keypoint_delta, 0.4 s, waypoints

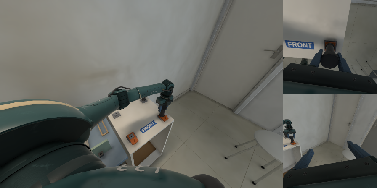R 474 268 -137, 33 12 94, 89 -38 -26, 110. L 158 528 470, 0 100 -2, 89 1 47, 46. Base. Head 33 39. Camera 1334, 0 63 78, 100 0 0

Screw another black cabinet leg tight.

R500500499499500501499500500 L499499497499499447504501555 B500500500
